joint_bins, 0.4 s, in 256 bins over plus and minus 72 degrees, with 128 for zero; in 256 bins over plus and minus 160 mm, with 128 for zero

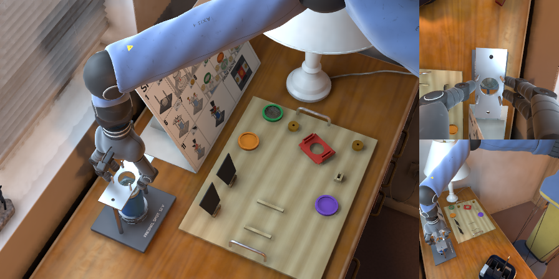R joints 91 30 -113 72 -67 7 136, 916 -271 937, 0 1 -100, 100 -5 0, 55, tips 0 -39 176, 15 39 178, -15 39 178. Torso joints 857. Base. Camera 406 408 2222, 24 -53 -81, -92 -39 -1

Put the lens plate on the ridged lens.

128 128 128 128 128 127 128 68 128 128 128 128 128 128 128 128 128 128 128 128 128
